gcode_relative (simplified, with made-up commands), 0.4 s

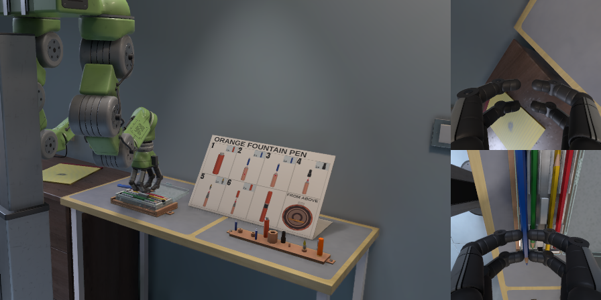R 351 2 70, 1 -6 -100, 98 20 0, 5, tips 18 -11 130, 18 10 130, -18 11 130, -18 -10 130. L 439 408 101, 49 29 -82, -48 -70 -53, 14, tips 18 15 131, 18 -15 130, -18 -16 130, -18 15 130. Base. Camera -568 -1238 598, 71 67 -23, 69 -72 4

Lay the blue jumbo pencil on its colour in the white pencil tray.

T1 G91 G1 X0.6 Y-6.7 Z-33.0 A-0.9 B-0.3 C-1.8 S1.2
T1 M100 (index) 0.0 0.9 1.1
T2 G91 G1 X0.1 Y-0.1 Z0.0 A0.0 B0.0 C0.0 S14.1
